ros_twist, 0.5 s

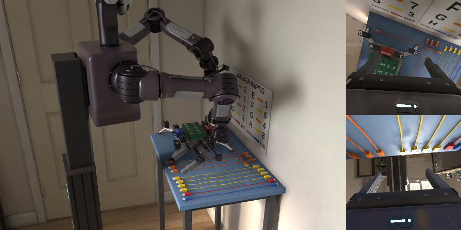R 281 -114 71, -83 10 -55, -12 -99 0, 110. L 559 78 233, 27 3 -96, 10 -99 0, 110. Base. Camera -182 -1215 789, 34 86 -38, 93 -37 -2

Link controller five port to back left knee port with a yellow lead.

right_twist: {linear: {x: 0.000, y: 0.000, z: -0.030}, angular: {x: 0.00, y: 0.00, z: 0.00}}
right_gripper: {position: 0.110}
left_twist: {linear: {x: 0.001, y: 0.000, z: -0.030}, angular: {x: 0.00, y: 0.00, z: 0.00}}
left_gripper: {position: 0.110}
cmd_vel: {linear: {x: 0.000, y: 0.000}, angular: {z: 0.000}}
